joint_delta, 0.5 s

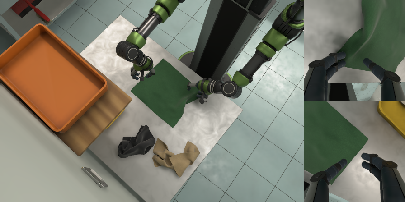R joints -2 -7 91 30 -104 50, 391 -156 910, 12 0 -99, 66 -74 8, 34, tips 0 -26 146, 12 25 147, -12 24 146. L joints -1 -28 88 71 -60 70, 261 82 846, 11 -33 -94, 30 -89 35, 41, tips 0 30 146, 12 -29 146, -12 -28 147. Torso joints 842. Base. Camera 729 210 2141, -21 -19 -96, -66 75 0

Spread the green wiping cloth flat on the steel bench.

R472561431409426338500t500500499i500501500m500500500 L534484522485470494501i500499500m500498500 B500500500
